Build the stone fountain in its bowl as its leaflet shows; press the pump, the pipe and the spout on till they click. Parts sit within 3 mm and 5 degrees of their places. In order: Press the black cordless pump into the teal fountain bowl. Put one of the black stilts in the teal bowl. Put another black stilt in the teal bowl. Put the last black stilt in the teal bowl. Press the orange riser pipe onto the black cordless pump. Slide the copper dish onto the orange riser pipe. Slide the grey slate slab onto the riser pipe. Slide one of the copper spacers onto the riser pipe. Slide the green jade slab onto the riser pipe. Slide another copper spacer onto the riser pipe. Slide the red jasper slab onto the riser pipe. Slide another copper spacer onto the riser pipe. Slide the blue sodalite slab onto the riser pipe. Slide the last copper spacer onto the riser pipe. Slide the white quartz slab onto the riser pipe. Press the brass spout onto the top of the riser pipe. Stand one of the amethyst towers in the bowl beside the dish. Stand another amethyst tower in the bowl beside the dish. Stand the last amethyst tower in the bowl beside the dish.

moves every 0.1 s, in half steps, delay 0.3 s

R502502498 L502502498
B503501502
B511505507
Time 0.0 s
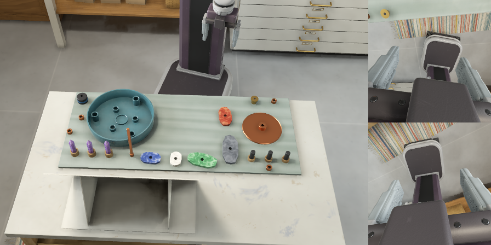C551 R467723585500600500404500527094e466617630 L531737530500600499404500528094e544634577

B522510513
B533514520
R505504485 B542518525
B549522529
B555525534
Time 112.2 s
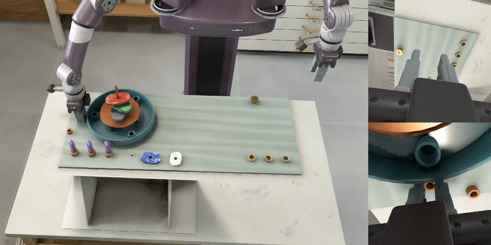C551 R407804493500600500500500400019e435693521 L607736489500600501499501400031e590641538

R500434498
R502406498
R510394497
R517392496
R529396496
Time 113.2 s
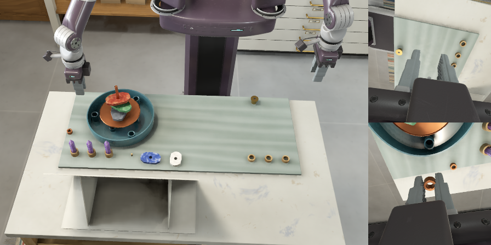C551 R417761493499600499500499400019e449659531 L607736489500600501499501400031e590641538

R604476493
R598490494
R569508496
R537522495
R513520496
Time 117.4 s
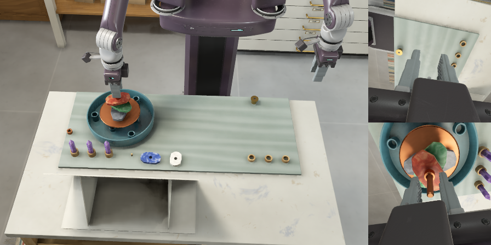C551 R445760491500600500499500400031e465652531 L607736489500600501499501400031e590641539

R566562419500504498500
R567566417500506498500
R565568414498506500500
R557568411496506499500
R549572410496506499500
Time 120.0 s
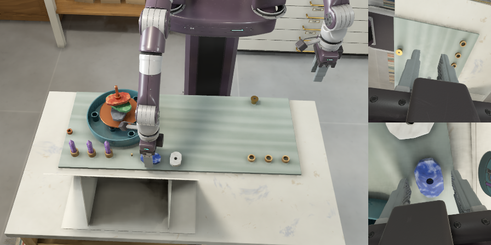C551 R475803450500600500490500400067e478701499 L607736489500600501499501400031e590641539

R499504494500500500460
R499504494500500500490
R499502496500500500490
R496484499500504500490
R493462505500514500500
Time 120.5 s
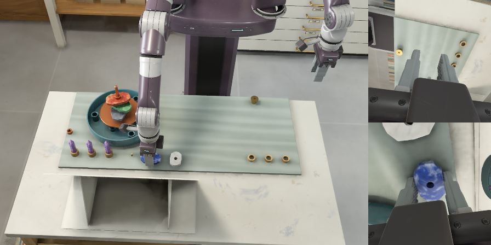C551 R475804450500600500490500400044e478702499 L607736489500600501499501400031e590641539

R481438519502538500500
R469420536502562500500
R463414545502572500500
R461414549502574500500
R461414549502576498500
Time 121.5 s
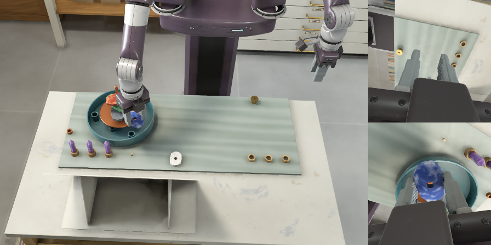C551 R460765469500600499411500454044e471664517 L607736489500600501499501400031e590641539

R466452542502568498500
R471480534502558500500
R481508519502538500500
R491526507502518500500
R496522499
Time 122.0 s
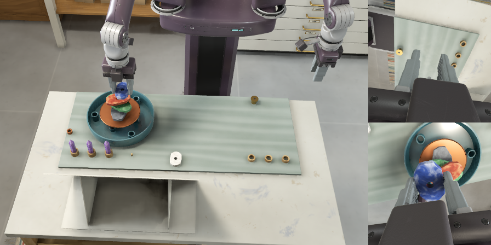C551 R451749482500600499402501518044e468651530 L607736490500600501499501400031e590641538

R498508498
hold
hold
hold
hold
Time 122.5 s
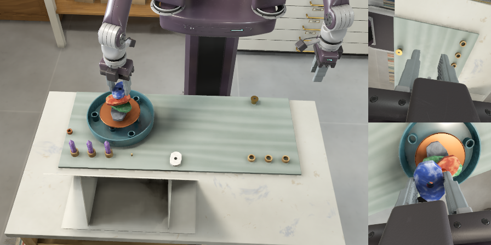C551 R450753483500600500403500526044e467652529 L607736489500600501499501400031e590641539

R490504511
R482504528
R479504533
R479506531
R488508516
R495508503
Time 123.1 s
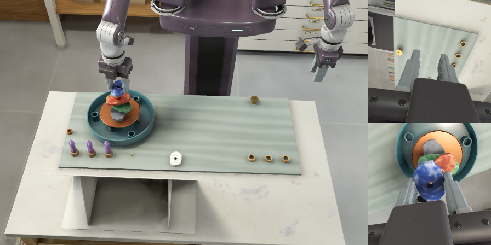C551 R447753487500600500403500526044e466651532 L607736489500600501499501400031e590641539

R499510496
R501510496
R501510496
R500512498
R500512498
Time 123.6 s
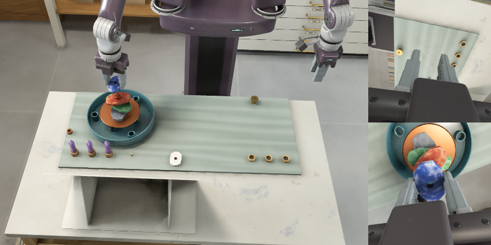C551 R445755491500600500403500526044e465651533 L607736489500600501499501400031e590641538

R499512496
R499508496
hold
hold
hold
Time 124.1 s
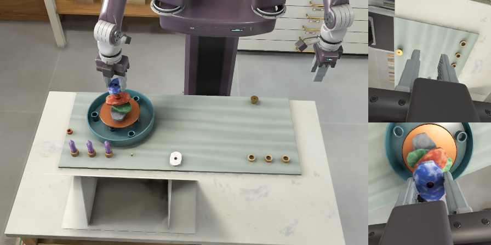C551 R445757491500600500403500526044e464652532 L607736489500600501499501400031e590641538

hold
hold
R500500498
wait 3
R501526496
R501548496
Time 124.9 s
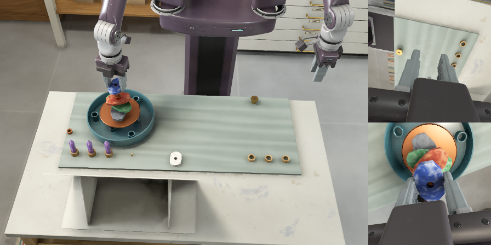C551 R445757491500600500403500526044e465652532 L607736489500600501499501400031e590641538

R501548496
R500538498500498500500
R500524498
R500512498500500500515
hold
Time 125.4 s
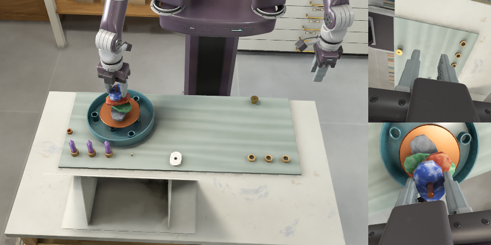C551 R445766491500600500403500525044e463657528 L607736489500600501499501400031e590641538

hold
hold
R499500496
R499484496
R499468494
R488458482
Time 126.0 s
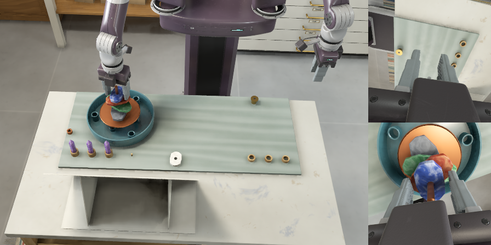C551 R445767491500600500403500525059e462658527 L607736489500600501499501400031e590641538

R475462464
R458494441
R444528425
R430550427500502502500
R422560440500502502485
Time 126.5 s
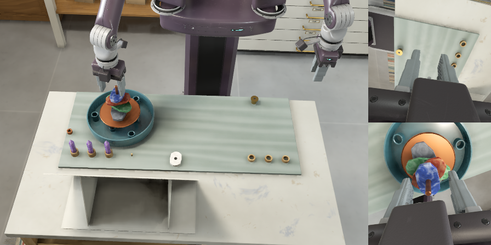C551 R440759484500600500403500525059e461657527 L607736490500600501499501400031e590641538

R414562463
R407564485
R404564504
R409568517
R422578521
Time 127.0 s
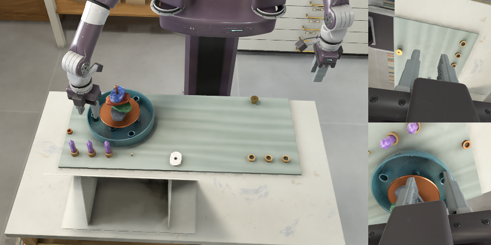C551 R418773471501600501403500526044e447678516 L607736489500600501499501400031e590641539

R441586516
R465574507
R486554502
R494530497
hold
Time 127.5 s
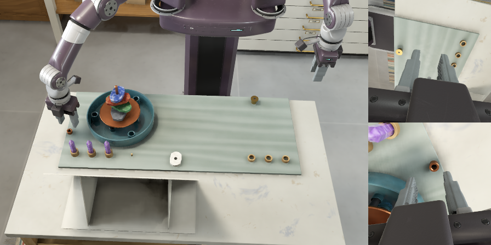C551 R400793476501600501403501526044e435697516 L607736489500600501499501400031e590641539

R501504496
hold
R499506496500502500494
R497516495
R497528493
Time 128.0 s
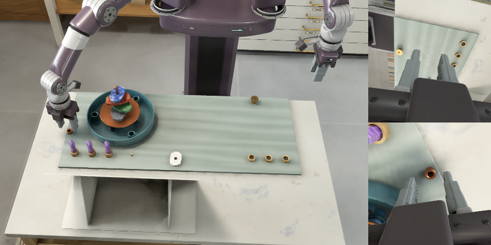C551 R400796476500600500403500526044e435700516 L607736489500600501499501400031e590641539

R497532493
R499532496
R499522496
R499510496500500502462
R499506496
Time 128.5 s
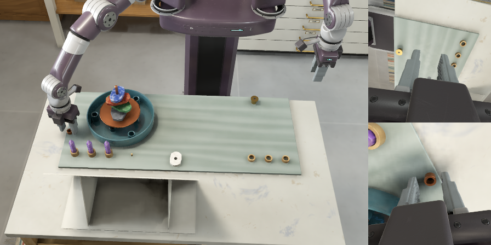C551 R399802476500600500404500527038e434705516 L607736489500600501499501400031e590641539

R501504496500500500500
hold
R499500496
R499486496
R501464496
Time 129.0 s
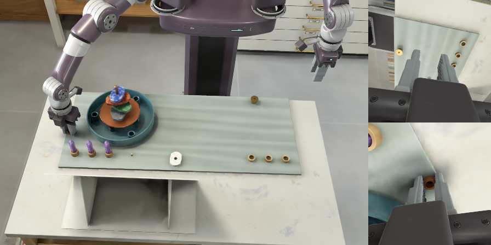C551 R399803476500600500404500527019e434706516 L607736489500600501499501400031e590641539

R505434497
R510408499
R520396503
R532396505
R545402509
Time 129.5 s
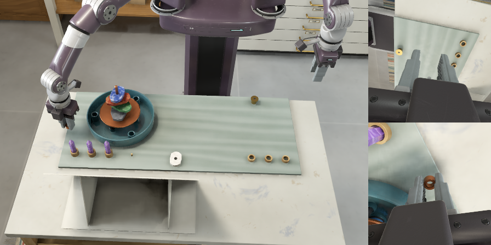C551 R400789476499600499404499527019e436693517 L607736489500600501499501400031e590641539

R559410513
R571420514
R582432518
R592444521
R598454522
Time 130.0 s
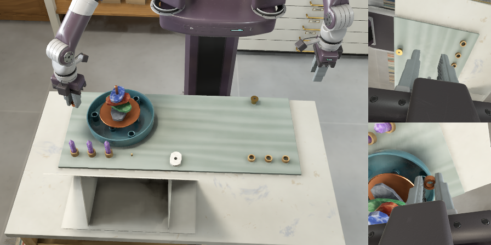C551 R414763480499600499404499527019e447667523 L607736489500600501499501400031e590641539

R596466520
R588476519
R561498513
R532516505
R510516499
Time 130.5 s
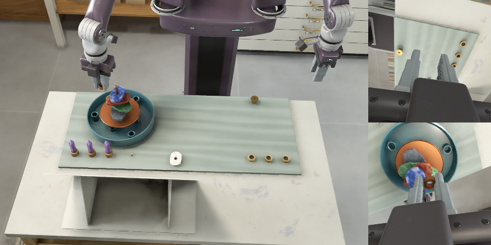C551 R439750487499600500404499527019e463652532 L607736489500600501499501400031e590641538

hold
R501502496
hold
hold
hold
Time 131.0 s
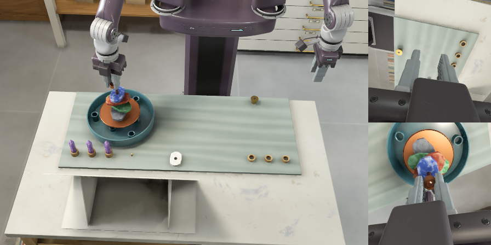C551 R443752488500600500404500527019e465651532 L607736489500600501499501400031e590641538

R505506507
R510510518498500500500
R508510513
R504508503
R501510496502500498500
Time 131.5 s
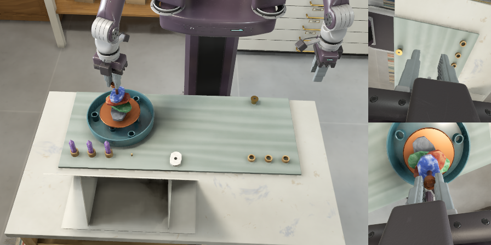C551 R444753490500600499404500527019e465651534 L607736489500600501499501400031e590641538

R499512494
R499512496
R500512498
R500512498
R501512496
